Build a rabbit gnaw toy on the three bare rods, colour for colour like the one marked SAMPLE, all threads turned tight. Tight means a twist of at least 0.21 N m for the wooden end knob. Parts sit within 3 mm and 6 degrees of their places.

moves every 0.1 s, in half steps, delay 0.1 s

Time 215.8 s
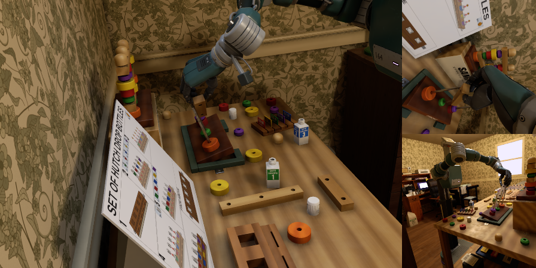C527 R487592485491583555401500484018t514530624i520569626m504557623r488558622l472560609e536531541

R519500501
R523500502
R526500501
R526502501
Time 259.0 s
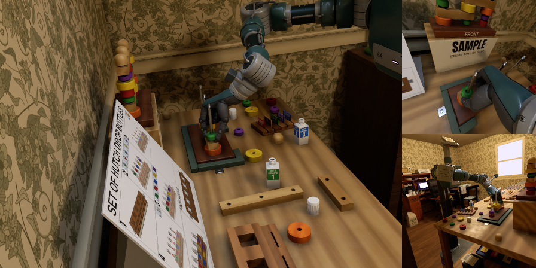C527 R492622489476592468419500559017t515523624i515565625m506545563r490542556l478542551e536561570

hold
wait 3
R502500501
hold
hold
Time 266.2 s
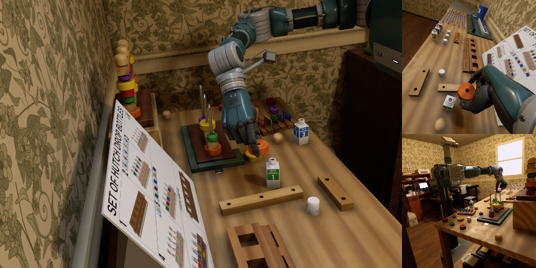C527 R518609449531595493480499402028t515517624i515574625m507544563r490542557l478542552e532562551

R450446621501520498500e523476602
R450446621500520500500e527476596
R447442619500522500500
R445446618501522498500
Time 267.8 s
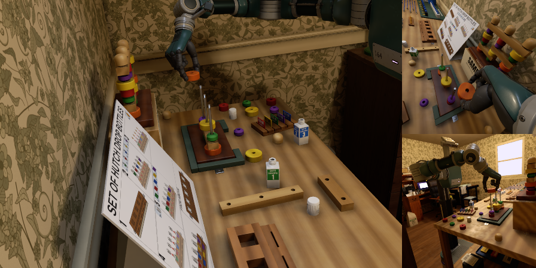C527 R479592534526595480441499419028t515517624i515574625m506545563r490543556l478542551e553556599

hold
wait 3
R505498496
hold
hold
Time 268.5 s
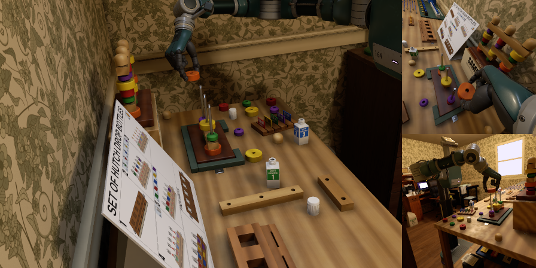C527 R480592534526595481441500419028t515517624i515574625m506545563r490543556l478542551e553556599

hold
R515504486
R529506474
R534508470
R527508475
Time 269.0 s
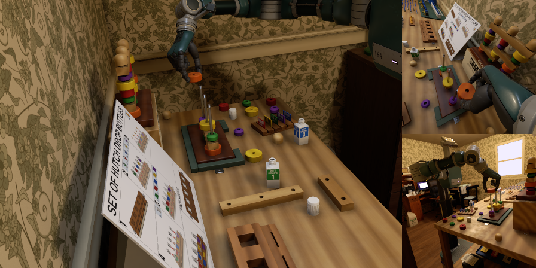C527 R482593532526595481441500419028t515517624i515574625m506545563r490543556l478542551e554556600

R518510486
R507512493e500496503
R503516500
R501522498
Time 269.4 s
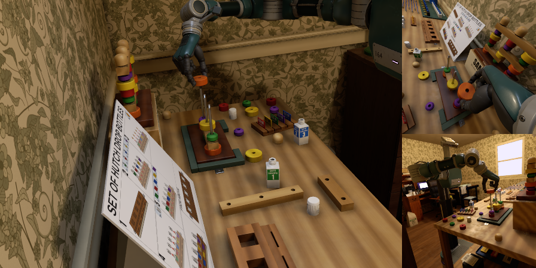C527 R485595528526595481441500419028t515517624i515574625m506545563r490543556l478542551e555556601

R501544498
R502564497
R502578497
R501578498
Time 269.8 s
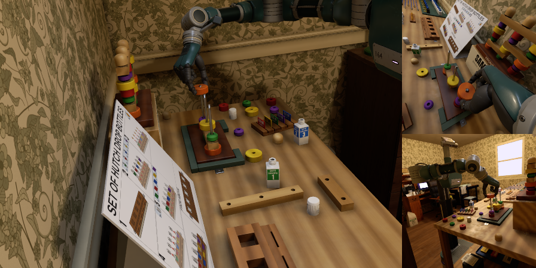C527 R485603528526595481441500419028t515516624i515574625m506545563r490543556l478542551e555559601

R501578498500502500500
R501572498
R503552500
R503528500t499512498
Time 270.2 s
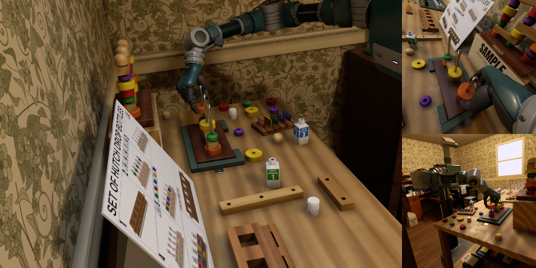C527 R485621528526594480441500420028t516516624i515573625m506545563r490543556l478542551e555567600

R502510497
hold
hold
hold
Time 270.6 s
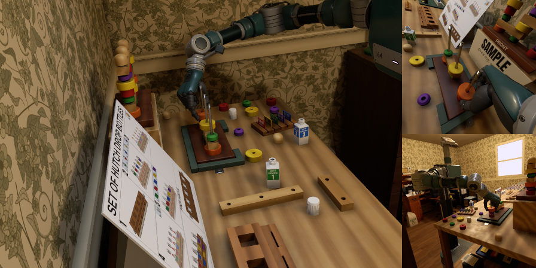C527 R485623528526595480441500420029t515516624i515573625m506545563r490543556l478542551e555567600

Rt500506499i501494499
R503502500t500501500i500500501
Rt500499500i500501500
R502498501t500499500i500502500e498494499
R496482509500504500500t500498500i500502499
R493470527500512500500t500497500i500502500
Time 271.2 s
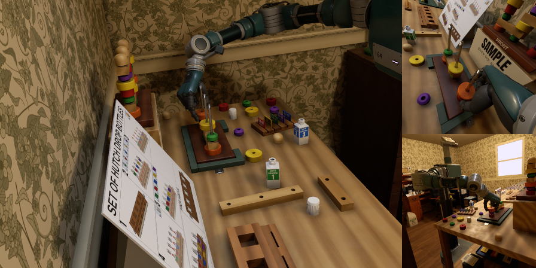C527 R485623529526595480441500420031t515514624i515575626m506545563r490543556l478542551e555567600

R502466563498532499500t500492500i500509500m500499504r500498503l500499502
R517468593497550498500t500495500m500500506r500497504l501497503
R534478613495568497500m500500506r500498507l501498505
R548492615495578497500m500500506l500499503
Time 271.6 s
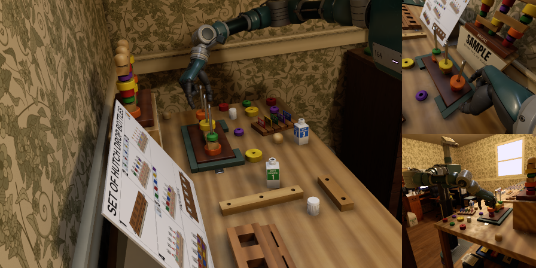C527 R486617543521594473422500438041t515508624i515584625m506545568r490541559l479539554e563563608

R558508611495582497500i500501500m500499505r500499503l500500502
R563518604492582497500m500499504r500500502l500500502
R562534596491576499500r500500502
R556542587493566500500r500500502
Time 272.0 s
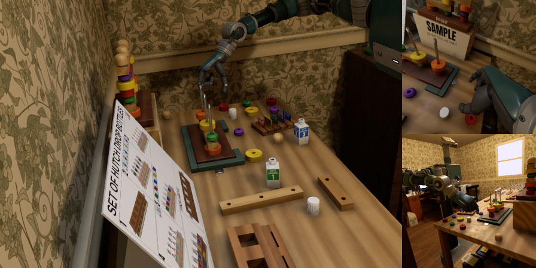C527 R497619565504592462401500490042t515508624i515585625m506544574r490540564l478539557e588559623

R540546558496546499500l501500502
R522542531498526499500r500500501
R507526510500512500500
R503510502
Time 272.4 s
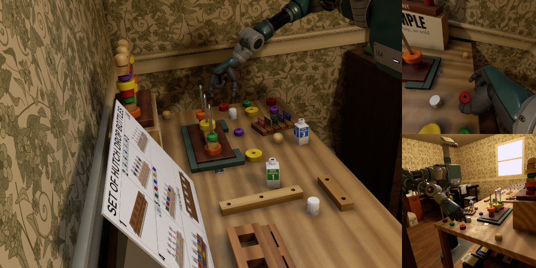C527 R504627576492591460402500518042t515508624i515585625m506544574r490540566l479539559e601556627

hold
hold
R502506497t500503500i500497500
R502514497t500506500i500495500
R502524497
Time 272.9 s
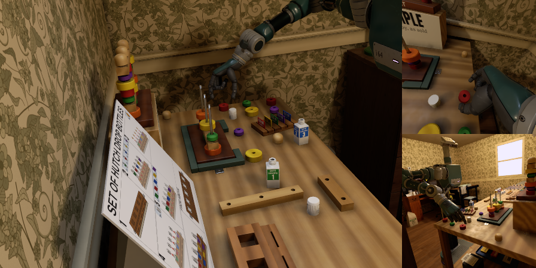C527 R504629576492591460402500519039t515509624i515584625m506544574r490540566l479539560e601557627

R504530498t500504500i500495500
R504534498t500504500i500495500
R502534497i500495500
R502524497t500504500i500495500
